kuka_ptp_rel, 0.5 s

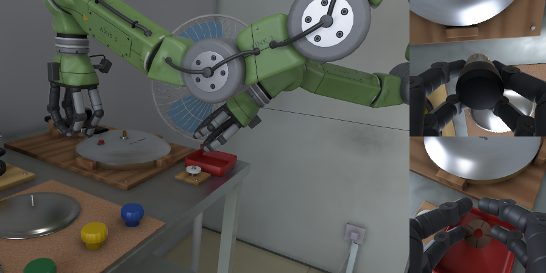R joints -35 -51 52 99 155 64 -97, 418 4 57, 64 31 -70, 44 -90 0, 5, tips 18 -12 144, 18 8 142, -18 22 146, -18 -21 146. L joints 6 19 31 65 114 154 103, 577 246 98, 0 0 -100, -99 10 0, 19, tips 18 18 145, 18 -17 145, -18 -5 140, -18 5 141. Torso joints 759. Base. Camera 38 738 321, 44 -85 -30, -88 -48 8

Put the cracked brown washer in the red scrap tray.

R: PTP_REL {A1 -0.33, A2 2.43, A3 -3.81, A4 -3.44, A5 0.94, A6 -5.70, A7 3.02}
R: GRIP(5.9)
R: SET_thumb({thumb_x 0.0, thumb_y -1.5, thumb_z 0.0})
R: SET_index({index_x 0.0, index_y 1.8, index_z 0.6})
R: SET_middle({middle_x 0.0, middle_y 2.0, middle_z 0.7})
R: SET_ring({ring_x 0.0, ring_y -3.0, ring_z 0.9})
L: PTP_REL {A1 0.00, A2 -0.05, A3 0.04, A4 0.03, A5 -0.03, A6 0.03, A7 -0.03}
L: GRIP(4.0)
